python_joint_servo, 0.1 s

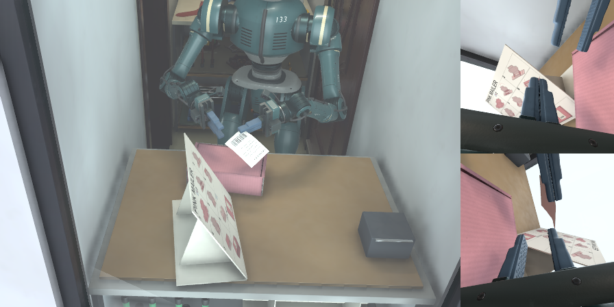R joints 34 22 -30 97 55 -41 -94, 606 -42 981, 67 70 -24, 32 2 95, 30. L joints 38 15 -24 91 60 -46 -104, 630 35 1011, 65 -73 -20, -29 1 -96, 0. Torso joints 372. Base. Camera 1832 256 1769, -80 -17 -57, -23 97 4
right.servo_j([0.601, 0.378, -0.526, 1.694, 0.966, -0.711, -1.645])
right.gripper.move(0.030)
left.servo_j([0.666, 0.270, -0.425, 1.587, 1.051, -0.799, -1.810])
left.gripper.move(0.000)
torso.move(0.372)
base.move(0.000, 0.000, 0.000)

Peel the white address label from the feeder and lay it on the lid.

right.servo_j([0.632, 0.404, -0.535, 1.590, 1.265, -0.637, -1.926])
left.servo_j([0.616, 0.258, -0.451, 1.559, 1.222, -0.749, -2.010])
